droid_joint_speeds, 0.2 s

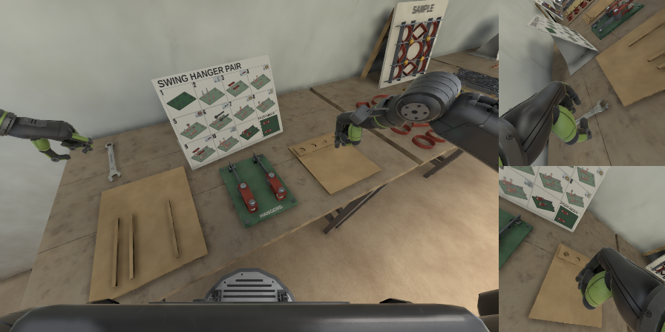R joints 82 69 -69 118 73 -74 35, 470 -268 121, -1 -2 -100, 97 24 -1, 0, tips 21 44 80, 17 47 124, 6 44 75, -10 40 66, -22 38 60. L joints 105 78 -103 65 129 -82 -75, 445 516 96, 1 -2 -100, -51 86 -2, 17, tips 17 -25 107, 17 -70 108, 6 -44 74, -10 -40 66, -21 -39 59. Torso joints 328. Base. Head 0 50. Camera 98 1 463, 64 0 -77, 0 -100 0

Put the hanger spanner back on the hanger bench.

done
